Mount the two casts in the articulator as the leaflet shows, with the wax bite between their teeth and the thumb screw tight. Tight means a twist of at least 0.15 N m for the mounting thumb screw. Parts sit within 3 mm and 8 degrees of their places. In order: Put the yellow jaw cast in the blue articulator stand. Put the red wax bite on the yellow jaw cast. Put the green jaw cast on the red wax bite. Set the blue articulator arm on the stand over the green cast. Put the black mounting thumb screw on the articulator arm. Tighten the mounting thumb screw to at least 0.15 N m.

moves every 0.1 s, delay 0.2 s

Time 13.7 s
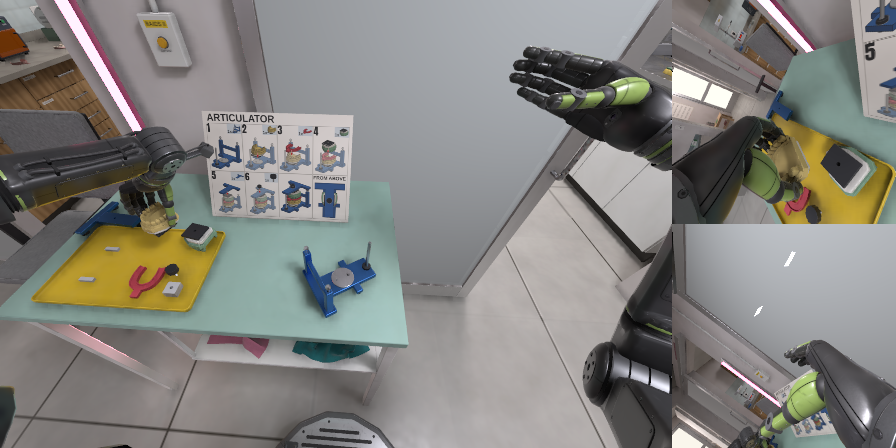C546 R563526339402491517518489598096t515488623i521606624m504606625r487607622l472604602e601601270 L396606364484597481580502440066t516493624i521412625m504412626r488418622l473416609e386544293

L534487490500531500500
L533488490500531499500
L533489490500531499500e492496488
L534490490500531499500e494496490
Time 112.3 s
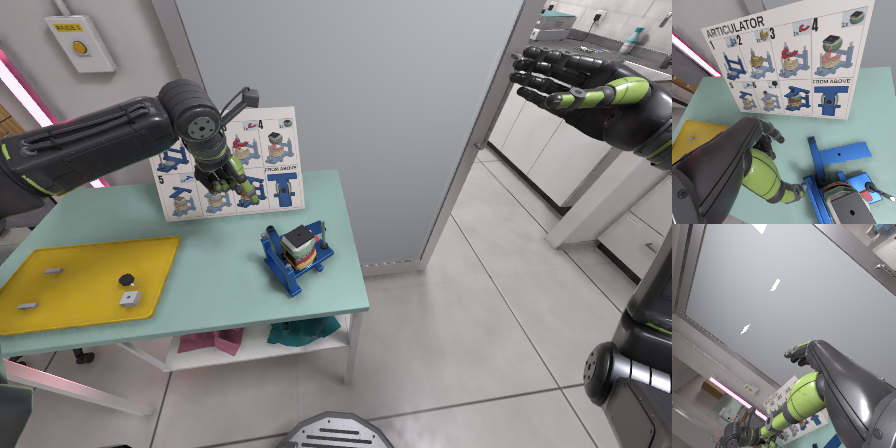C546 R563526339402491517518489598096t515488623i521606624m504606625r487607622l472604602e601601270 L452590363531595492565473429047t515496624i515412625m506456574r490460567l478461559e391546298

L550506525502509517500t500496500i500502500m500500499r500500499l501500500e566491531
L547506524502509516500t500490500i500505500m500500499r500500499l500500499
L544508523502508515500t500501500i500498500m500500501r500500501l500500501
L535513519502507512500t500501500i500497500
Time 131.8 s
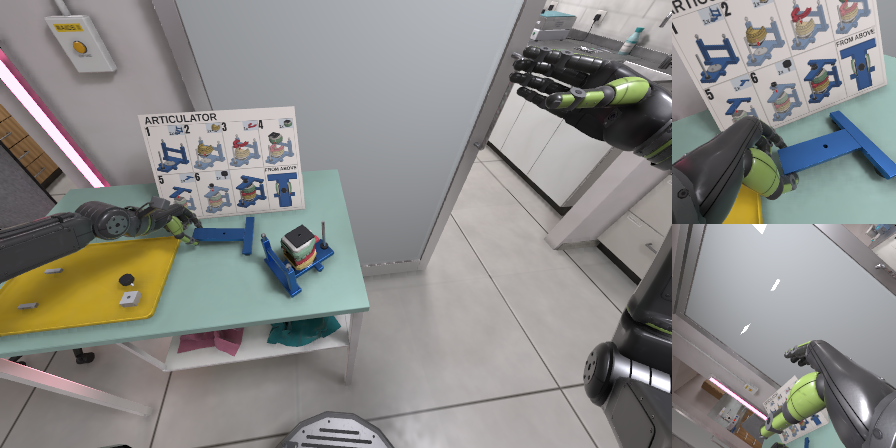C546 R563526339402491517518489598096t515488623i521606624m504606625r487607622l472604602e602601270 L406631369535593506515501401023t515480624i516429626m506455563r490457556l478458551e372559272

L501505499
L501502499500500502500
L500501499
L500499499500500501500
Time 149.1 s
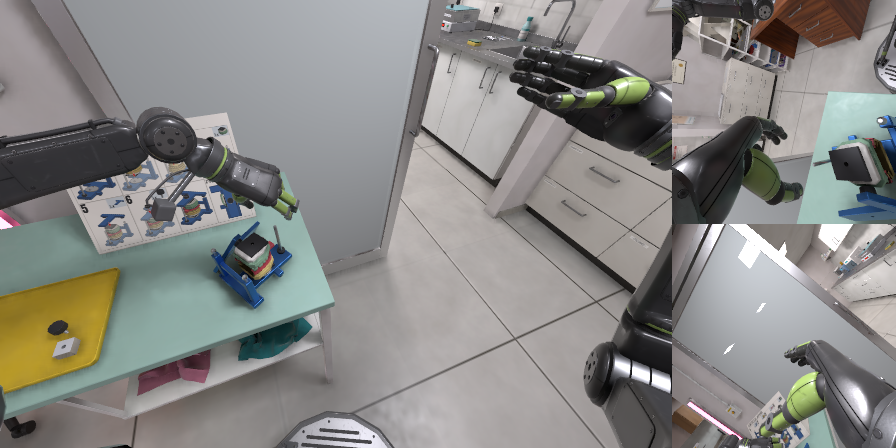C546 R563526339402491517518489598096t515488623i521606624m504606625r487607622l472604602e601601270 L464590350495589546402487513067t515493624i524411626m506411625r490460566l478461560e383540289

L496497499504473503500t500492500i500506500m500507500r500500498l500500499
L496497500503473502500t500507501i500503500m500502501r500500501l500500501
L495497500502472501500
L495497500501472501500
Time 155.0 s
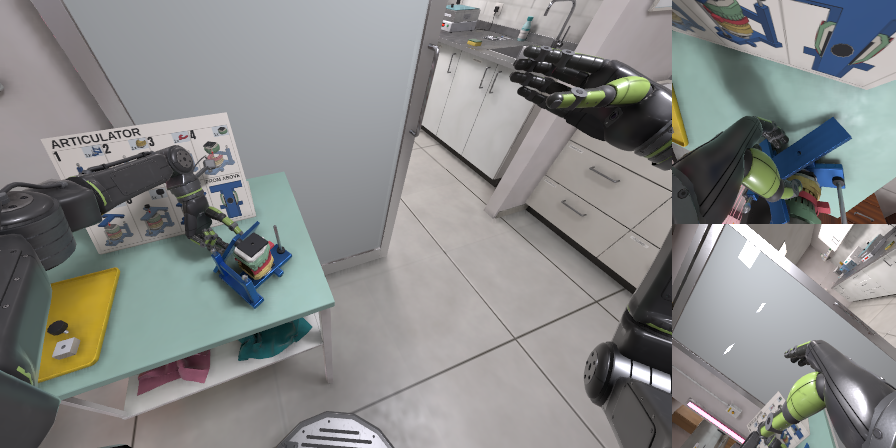C546 R563526339402491517518489598096t515488623i521606624m504606625r487607622l472604602e601601270 L434625358578550462557419510057t515489625i524417626m506417626r490460566l479461560e399559305

L502500498
hold
Lt500496500i500505500m500505500
hold
Li500505500m500505500
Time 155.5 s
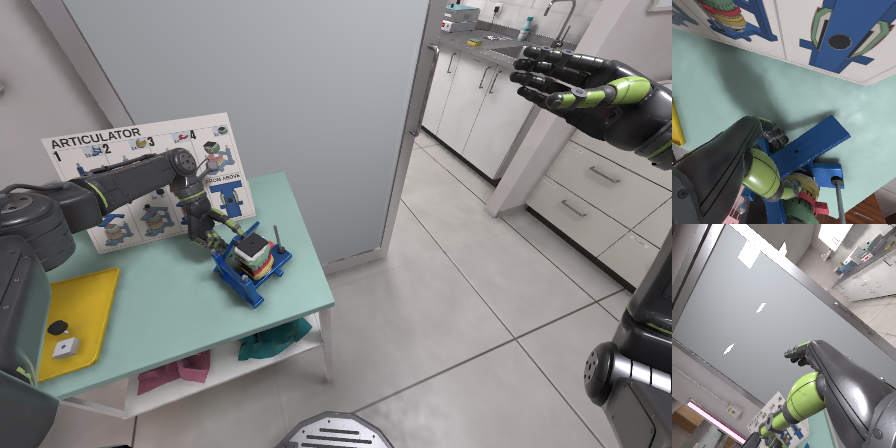C546 R563526339402491517518489598096t515488623i521606624m504606625r487607622l472604602e601601270 L436626358578550462557419510057t515489625i524417626m506417626r490460566l479461560e399559304

Lt500496500i500505500m500505500
Li500506500m500506500
Lt500496500i500506500m500506500
Lt500495500i500501500m500501500
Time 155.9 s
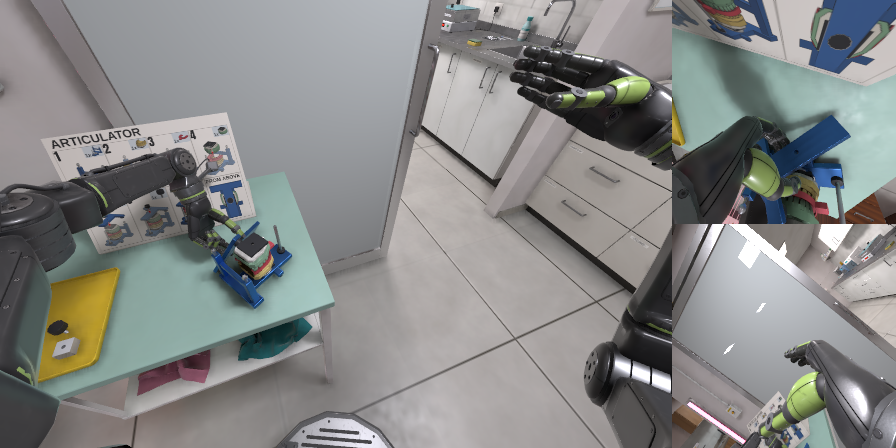C546 R563526339402491517518489598096t515488623i521606624m504606625r487607622l472604602e601601270 L436626358578550462557419510047t515485625i524423626m506423626r490460566l479461560e399559304

Lt500495500
Lt500495499
Lt500494500
Lt500490498i500507499m500506498r500500499l500500499
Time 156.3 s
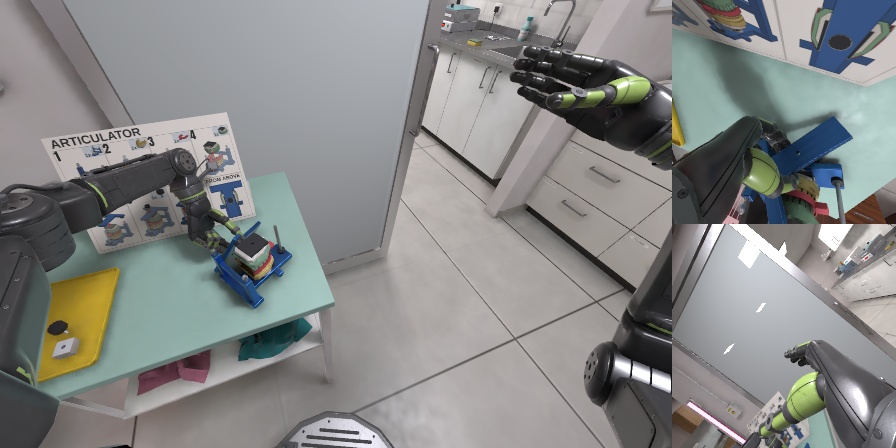C546 R563526339402491517518489598096t515488623i521606624m504606625r487607622l472604602e601601270 L436626358578550462557419510039t515480625i524426626m506426626r490460566l479461560e399559304

Lt501480495i499512497m500512496r500500497l500500497
Lt502472491i498516496m500516495l501500497
Lr500500497
Lt503472491i498516497r500500497l501499498
Ll501500498
Lm499515495r500500497l500500498
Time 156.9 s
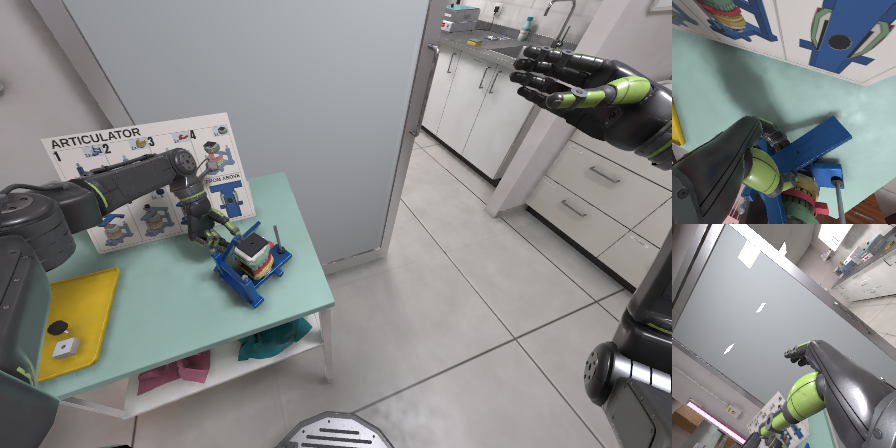C546 R563526339402491517518489598096t515488623i521606624m504606625r487607622l472604602e601601270 L436626358578550462557419510034t515477624i523428625m507427625r490460563l479461557e399559304

Ll500500498
Lr500499497l500500498
hold
Lr500499498l500499498
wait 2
L499498499r500499499l500499499
L498497500
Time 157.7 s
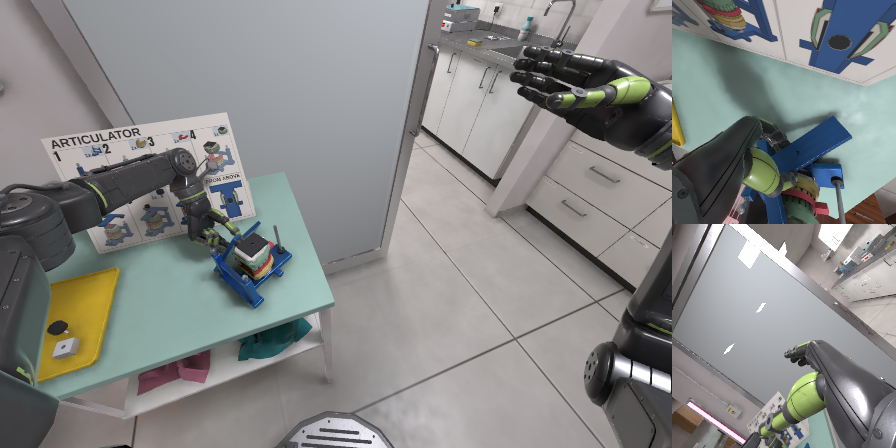C546 R563526339402491517518489598096t515488623i521606624m504606625r487607622l472604602e601601270 L436626358578550462557419510034t515477625i523428626m506427625r490459557l478459552e399559304

L495496501
L492494502i499516496r499499499
L487494502
L483494502
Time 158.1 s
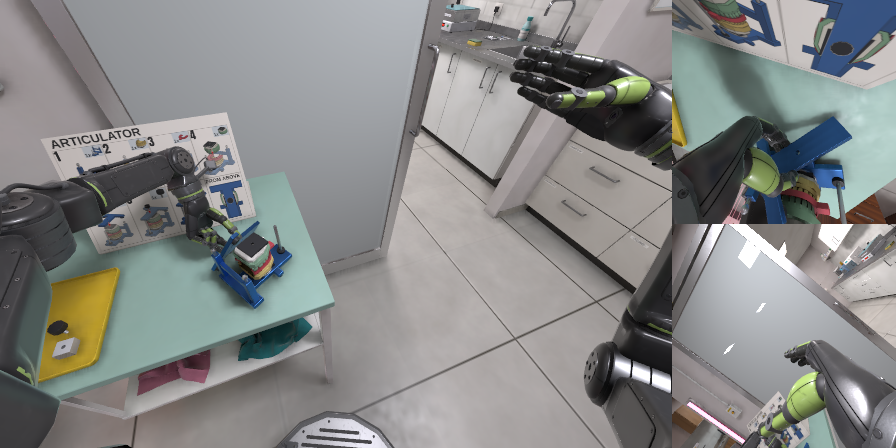C546 R563526339402491517518489598096t515488623i521606624m504606625r487607622l472604602e601601270 L434625358578550462557419510034t515476624i523427626m506427625r490458556l478458551e399559304

L481495500
L481495497
L481496492
L481497489e490495493
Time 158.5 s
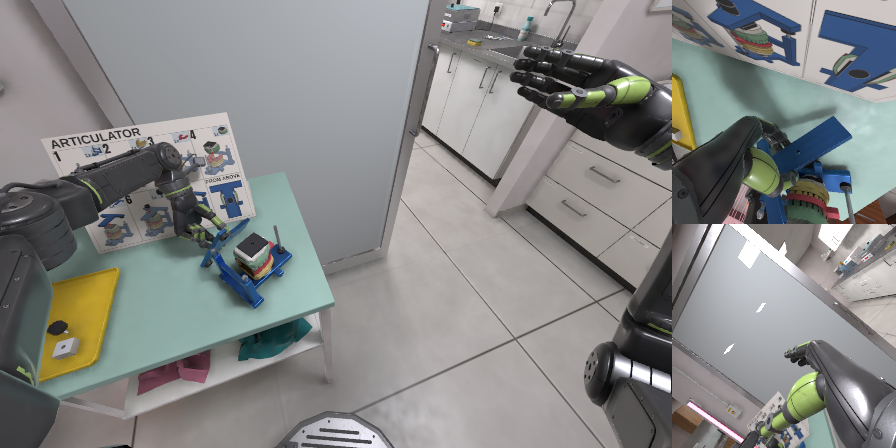C546 R563526339402491517518489598096t515488623i521606624m504606625r487607622l472604602e601601270 L427623359578550462557419510034t516477625i524427626m506427625r490458556l478458551e400559305

L482498487
L484498486
L486498485501501501500
L488498487503502503500
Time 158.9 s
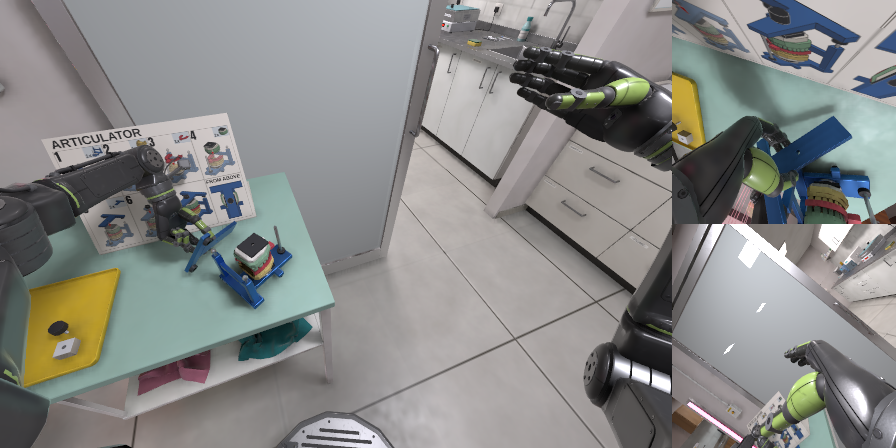C546 R563526339402491517518488598096t515488623i521606624m504606625r487607622l472604602e601601270 L418623355578550463557419510034t516477625i524427626m506427625r490458556l478458551e395558301

L492498489506504507500
L496498491508506510500
L499499493510508511500
L500499494511509512500
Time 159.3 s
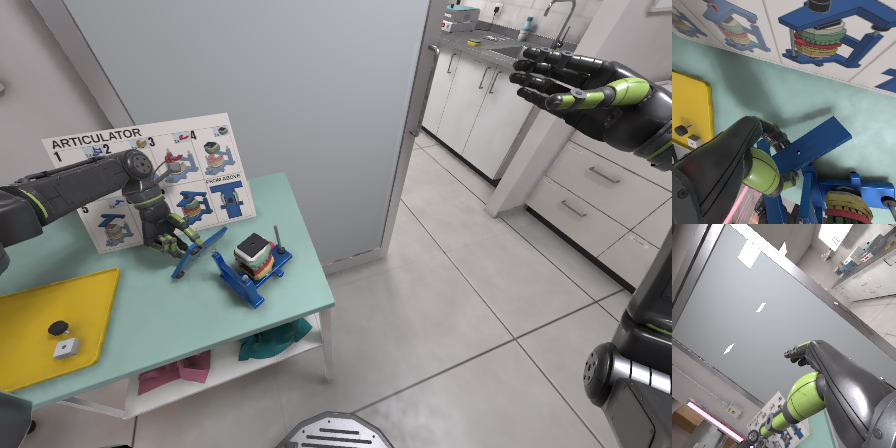C546 R563526339402491517518489598096t515488623i521606624m504606625r487607622l472604602e602601270 L414624350573558463563423503034t516477625i524427626m506427625r490458556l478458551e388555295

L501499494512508512500
L501499493511508512500
L500500492511508512500
L500500493511508512500
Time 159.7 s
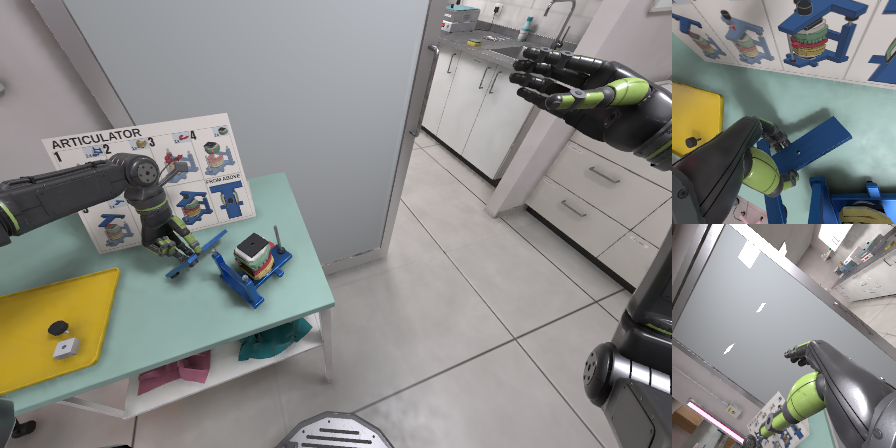C546 R563526339402491517518489598096t515488623i521606624m504606625r487607622l472604602e601601270 L412625348556576466575436482034t516477625i524427626m506427625r490458556l478458551e382552289

L501499493511508512500e494492490
L501500492511508513500
L501500492511509513500
L501501492511508512500
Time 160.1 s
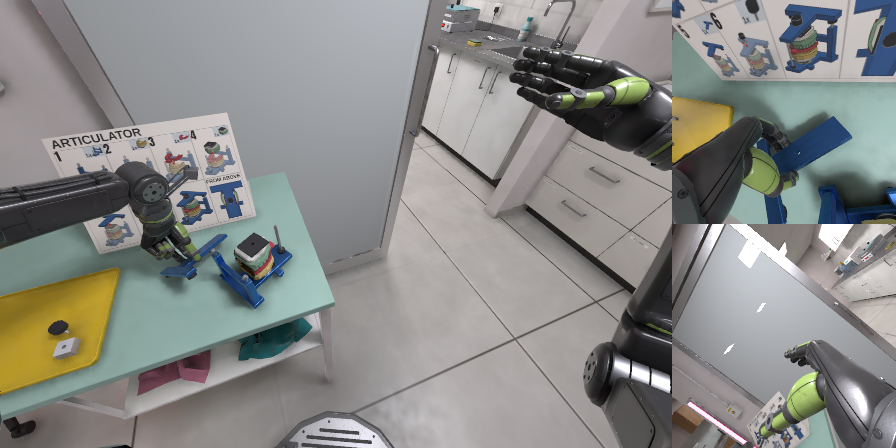C546 R563526339402491517518489598096t515488623i521606624m504606625r487607622l472604602e602601270 L411626346537589474582456463034t516477625i524428626m506427625r490458556l478458551e378549284

L501501492511508512500
L500501492511508512500
L500501492511508512500
L500501493510507511500
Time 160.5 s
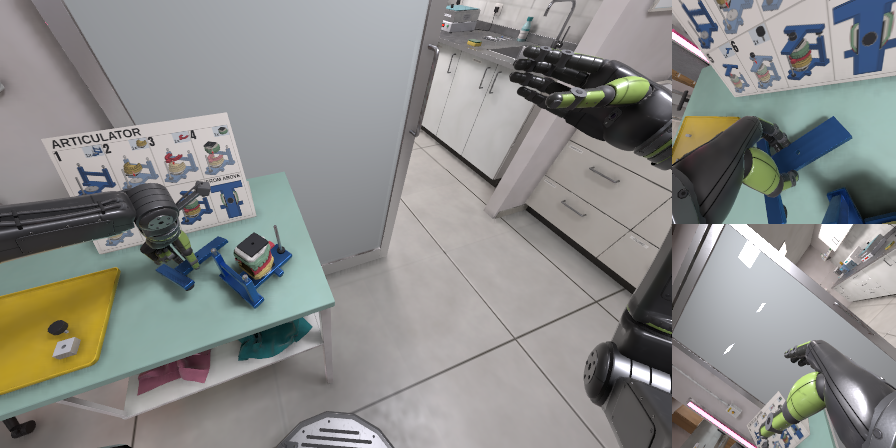C546 R563526339402491517518489598096t515488623i521606624m504606625r487607622l472604602e602601270 L410627344516598487582479447034t516477625i524428626m506427625r490458556l478458551e376549280

L500501494507505508500
L501500496505504505500
hold
Lt502472491m500514496r500499500
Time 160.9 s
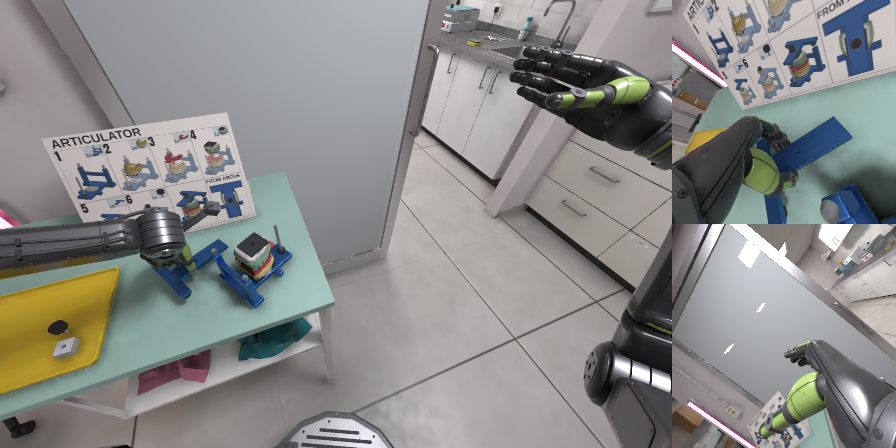C546 R563526339402491517518489598096t515488623i521606624m504606625r487607622l472604602e602601271 L410628342502600500579498438034t516477625i524428626m506428625r490458556l478458551e375550279

hold
L500498499500500501500
hold
hold
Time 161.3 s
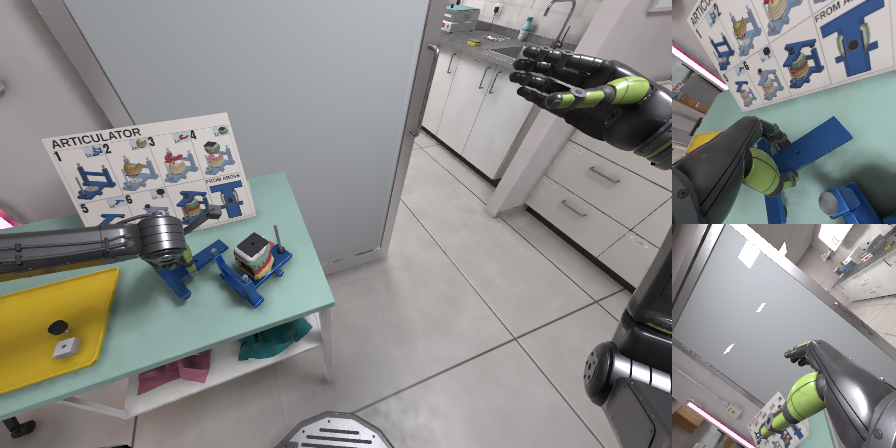C546 R563526339402491517518489598096t515488623i521606624m504606625r487607622l472604602e602601270 L410628342501600501578500437034t515477625i524428626m507427625r490457556l478458551e375550278

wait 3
L501495499
L501490499
L500484499
L500478499
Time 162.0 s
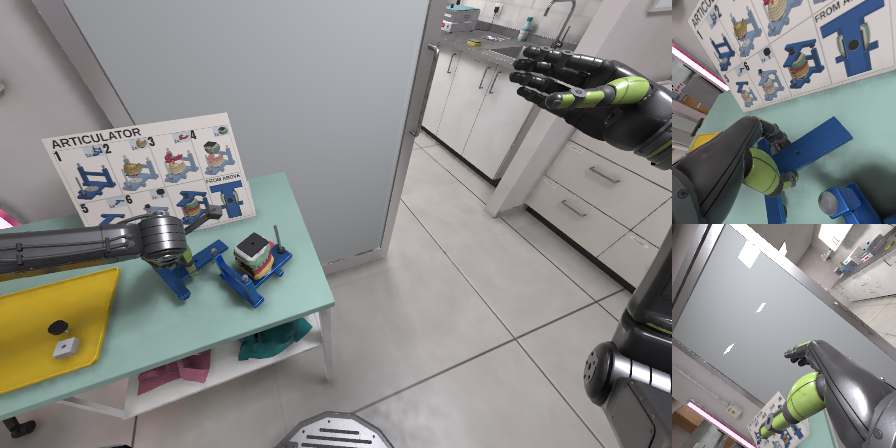C546 R563526339402491517518489598096t515488623i521606624m504606625r487607622l472604602e602601270 L410628342500600501578501437034t515477625i524428626m507427626r490457556l478458551e375550279

L500472499
L500468499e497490493
L501466499e498489495
L501466500e498490495
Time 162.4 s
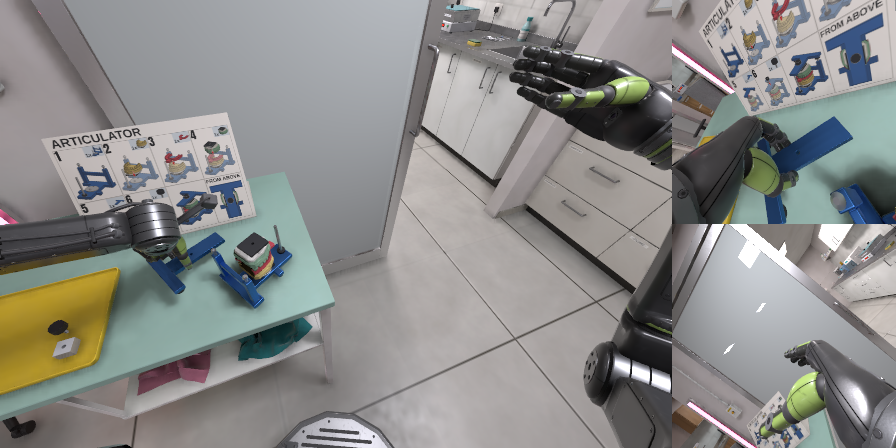C546 R563526339402491517518489598096t515488623i521606624m504606625r487607622l472604602e602601270 L410620342500600501578501437034t515477625i524428626m507427626r490457556l478458551e374548276

L503468500
L505473499500500500500
L511477499
L518483498
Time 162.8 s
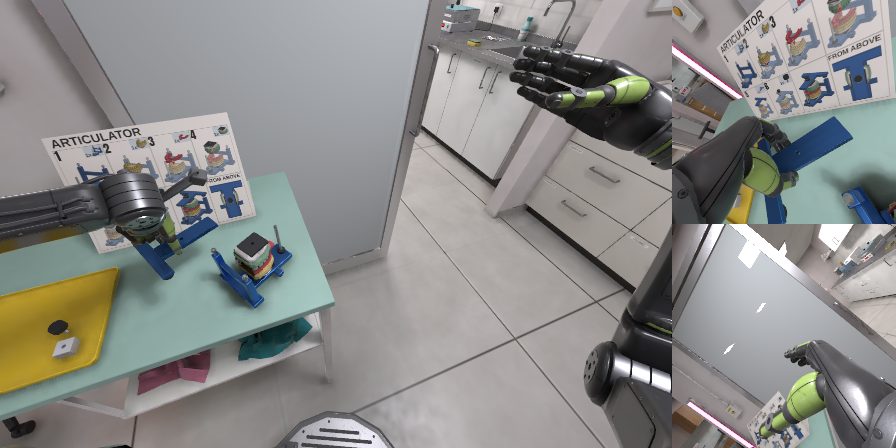C546 R563526339402491517518489598096t515488623i521606624m504606625r487607622l472604602e602601271 L410606342500600501578501437034t515477625i524428626m507427626r490457556l478458551e373544274

L525490498
L529495498501500500500
L531498498
L533498498500499499500e519491526
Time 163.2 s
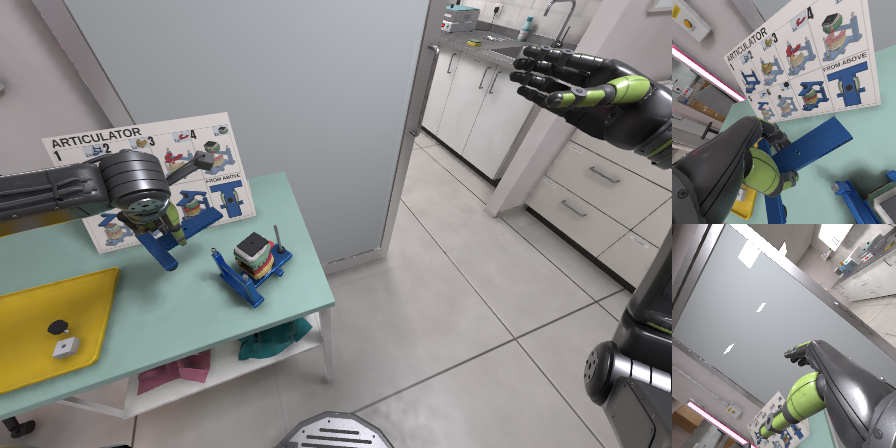C546 R563526339402491517518489598096t515488623i521606624m504606625r487607622l472604602e602601271 L417599341500600501578501437034t515477625i524428626m507427626r490457556l478458551e376541278

L533498498e519490525
L533498497
L532499497
L531499498501500499500
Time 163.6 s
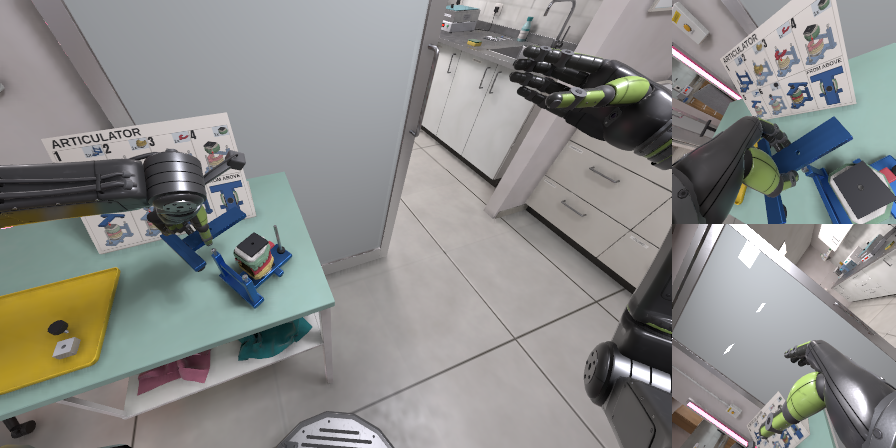C546 R563526339402491517518489598096t515488623i521606624m504606625r487607622l472604602e601601270 L431599341500600502578501438034t515477625i524428626m507427626r490457556l478458551e383538288

L528500498
L524502498
L517504498t504472491
L510505498
